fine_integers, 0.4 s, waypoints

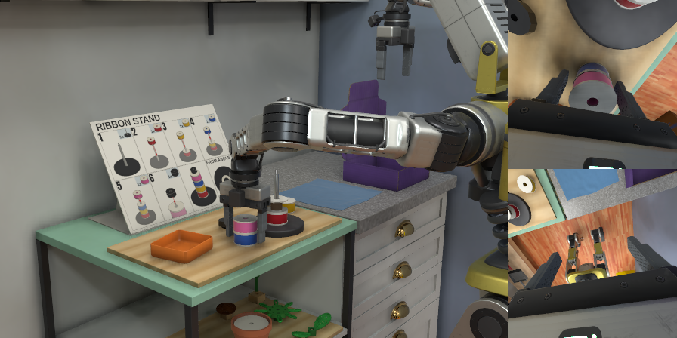R 378 -141 1245, 0 0 -100, 0 -100 0, 110. L 461 330 903, -1 0 -100, -98 -21 1, 76. Base. Camera -513 1303 1412, 68 -69 -25, -72 -70 0
37823,-14131,124488,-31411,-4,-2,11000,46104,33035,90306,24473,-19681,-115,7578,0,0,0

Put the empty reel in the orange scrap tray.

37803,-14142,124499,-31410,-4,-6,11000,46231,32168,102382,23108,-21297,4,7578,1,1,0
